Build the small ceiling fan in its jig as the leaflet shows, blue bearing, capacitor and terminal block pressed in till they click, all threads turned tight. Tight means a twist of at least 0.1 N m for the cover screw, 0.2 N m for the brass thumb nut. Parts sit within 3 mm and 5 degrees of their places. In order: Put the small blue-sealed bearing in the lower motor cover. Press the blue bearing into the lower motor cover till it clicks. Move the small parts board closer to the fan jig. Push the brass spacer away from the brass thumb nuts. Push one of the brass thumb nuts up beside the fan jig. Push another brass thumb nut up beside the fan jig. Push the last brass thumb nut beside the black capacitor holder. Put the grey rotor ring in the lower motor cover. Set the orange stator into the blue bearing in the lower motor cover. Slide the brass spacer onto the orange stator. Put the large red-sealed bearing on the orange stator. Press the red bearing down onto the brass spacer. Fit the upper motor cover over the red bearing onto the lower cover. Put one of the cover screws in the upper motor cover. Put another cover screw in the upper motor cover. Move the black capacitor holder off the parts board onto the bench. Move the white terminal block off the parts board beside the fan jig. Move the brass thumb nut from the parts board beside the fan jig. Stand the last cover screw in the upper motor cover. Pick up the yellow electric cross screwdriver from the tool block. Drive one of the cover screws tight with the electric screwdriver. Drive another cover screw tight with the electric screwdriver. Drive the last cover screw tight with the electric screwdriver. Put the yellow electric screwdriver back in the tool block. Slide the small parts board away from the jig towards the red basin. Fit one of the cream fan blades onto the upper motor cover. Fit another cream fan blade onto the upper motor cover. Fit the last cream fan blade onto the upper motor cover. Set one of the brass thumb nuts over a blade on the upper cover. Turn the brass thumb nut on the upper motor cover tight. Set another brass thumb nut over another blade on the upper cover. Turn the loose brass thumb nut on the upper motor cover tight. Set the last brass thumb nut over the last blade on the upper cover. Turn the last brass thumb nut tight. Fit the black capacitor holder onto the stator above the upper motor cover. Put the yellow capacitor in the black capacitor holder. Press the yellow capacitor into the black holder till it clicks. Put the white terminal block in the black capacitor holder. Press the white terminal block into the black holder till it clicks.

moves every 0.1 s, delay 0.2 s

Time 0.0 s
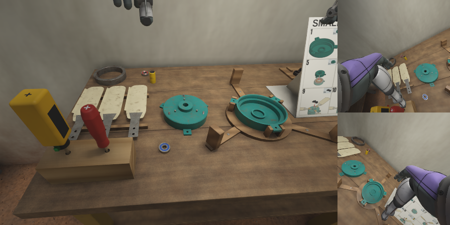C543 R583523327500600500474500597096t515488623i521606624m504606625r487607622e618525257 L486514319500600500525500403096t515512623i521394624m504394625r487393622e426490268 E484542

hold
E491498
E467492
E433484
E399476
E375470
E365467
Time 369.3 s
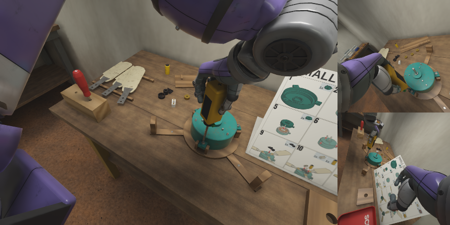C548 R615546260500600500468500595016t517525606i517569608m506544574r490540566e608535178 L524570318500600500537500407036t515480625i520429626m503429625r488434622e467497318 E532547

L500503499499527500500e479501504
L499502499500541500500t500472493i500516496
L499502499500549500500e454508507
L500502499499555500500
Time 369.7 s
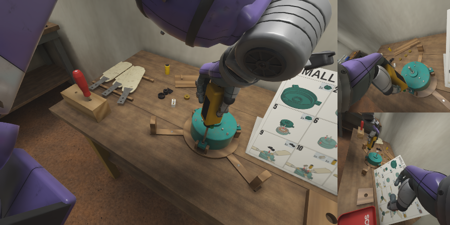C548 R615546260500600500467500595016t517525606i517569608m506544574r490540566e608535178 L525571318500600499512499401036t515480625i520429626m503429625r488434622e463497319 E532547

L500503498499556500500e444516503
L499503498500555500500
L498503498500555500500
L498503499499551500500e464518497
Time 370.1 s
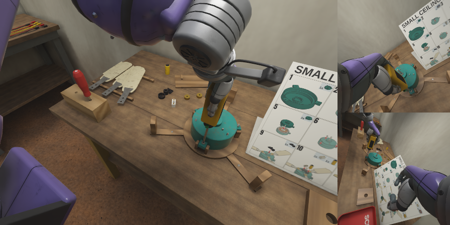C548 R615546260500600500467500595016t517525606i517569608m506544574r490540566e608535178 L525571317499600499440499420036t515481625i521429626m503429625r488434622e443501321 E532547

L498503500499547500500
L499502500499544499500
L499502499499542499500e493528506
L499503500500541500500e500537510
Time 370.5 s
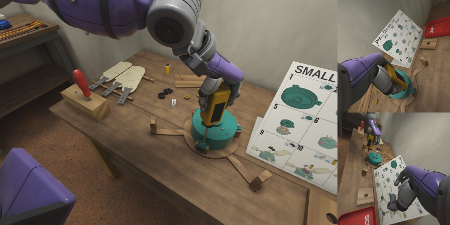C548 R615545260500600500467500595016t517525606i517569608m506544574r490540566e608535178 L524570316499600500402499479036t515481625i521430626m503429625r488434622e429508321 E532547

L498503500500545500500e510541513
L498503500499551501500
L498503500499555501500
L499503500499555500500
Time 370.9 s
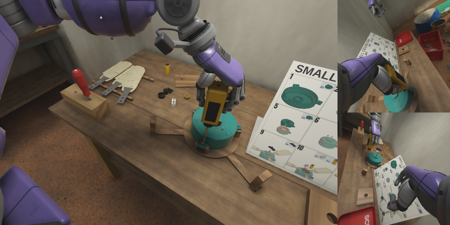C548 R615545260500600500468500595016t517525606i517569608m506544574r490540566e608535178 L524570316499600501408499540036t515481625i521430626m503429625r488434622e429520324 E532547

L498502500499557500500e545508508
L498502501499556500500
L499502501500556501500e552499502
L500502501500556501500e549494498
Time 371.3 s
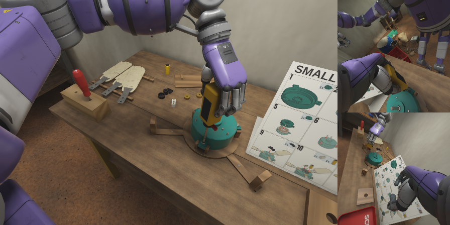C548 R615545260500600500467500595016t517525606i517569608m506544574r490540566e608535178 L523571317500600501463499593036t515481625i521430626m503429625r488434622e444527328 E532547

L500502501500556501500e545492495
L500502502500557501500e543483492
L501502502500556501500e536469489
L501502502500555500500e532462485
